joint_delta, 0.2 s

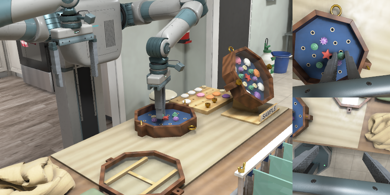R joints 112 69 -93 122 -74 101 -126, 463 -380 266, 0 0 -100, 0 -100 0, 128. L joints 99 0 -111 86 -79 70 -75, 572 -103 71, 0 0 -100, 39 -92 0, 21. Torso joints 653. Base. Camera 1359 -962 566, -66 66 -34, 72 69 -5

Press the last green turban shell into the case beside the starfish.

R500501500500500500499500 L499500499501499499501490 B500500500
